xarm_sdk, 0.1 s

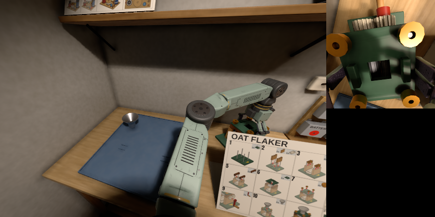R 685 -456 118, 0 0 -100, -99 -17 0, 120. Base. Camera 245 1 549, 83 1 -56, 1 -100 0
arm.set_servo_cartesian([684.9, -456.2, 118.3, 180.0, 0.0, -80.1])
arm.set_gripper_position(850)
base.move(0.0, 0.0, 0.0)

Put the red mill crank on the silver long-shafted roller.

arm.set_servo_cartesian([679.1, -462.3, 120.3, 180.0, 0.0, -95.6])
arm.set_gripper_position(706)
base.move(-0.1, 0.0, 0.0)
